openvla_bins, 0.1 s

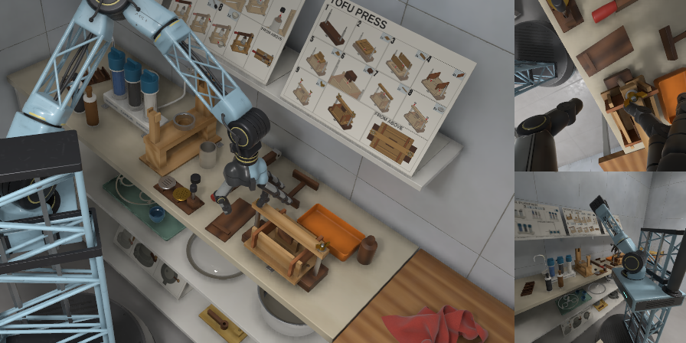R -41 93 1685, -7 72 69, 94 -18 28, 72, tips 0 -43 176, 30 125 157, 0 52 179, -30 125 157. Camera 1422, 9 -71 -70

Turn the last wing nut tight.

136 129 127 128 128 128 35 128 128 128 128 128 128 128 127 127 128 128 128
